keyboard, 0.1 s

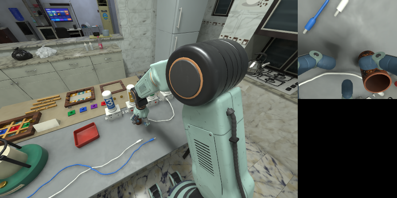R -45 568 388, 0 100 1, -63 0 77, 38, tips 0 -27 133, 23 14 133, -24 13 132. Base. Camera 678, 0 68 73, 100 0 0

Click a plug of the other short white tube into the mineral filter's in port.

> a3 f14 s21 e1
